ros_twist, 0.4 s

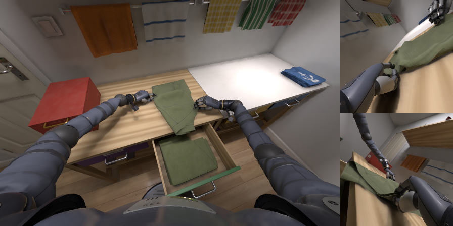R 597 -171 171, 17 69 -71, 17 69 71, 0, tips 14 45 121, 19 58 125, 4 57 124, -12 52 122, -28 55 109. L 698 148 130, 31 -30 -90, -65 62 -43, 0, tips 33 -78 95, 29 -110 121, 5 -40 64, -10 -37 59, -22 -37 55. Base. Head 0 52. Camera 125 0 728, 62 0 -79, 0 -100 0

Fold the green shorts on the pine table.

right_twist: {linear: {x: -0.031, y: 0.002, z: 0.044}, angular: {x: 0.00, y: 0.00, z: -0.11}}
right_gripper: {position: 0.000}
right_thumb: {thumb_x: 0.000, thumb_y: 0.000, thumb_z: 0.000}
right_index: {index_x: 0.000, index_y: 0.000, index_z: 0.000}
right_middle: {middle_x: 0.000, middle_y: 0.000, middle_z: 0.000}
right_ring: {ring_x: 0.000, ring_y: 0.000, ring_z: 0.000}
right_little: {little_x: 0.000, little_y: 0.000, little_z: 0.000}
left_twist: {linear: {x: 0.000, y: 0.000, z: 0.000}, angular: {x: 0.00, y: 0.00, z: 0.00}}
left_gripper: {position: 0.000}
left_thumb: {thumb_x: 0.000, thumb_y: 0.000, thumb_z: 0.000}
left_index: {index_x: 0.000, index_y: 0.000, index_z: 0.000}
left_middle: {middle_x: 0.000, middle_y: 0.000, middle_z: 0.000}
left_ring: {ring_x: 0.000, ring_y: 0.000, ring_z: 0.000}
left_little: {little_x: 0.000, little_y: 0.000, little_z: 0.000}
cmd_vel: {linear: {x: 0.000, y: 0.000}, angular: {z: 0.000}}
head: {pan: 0.00, tilt: 0.00}
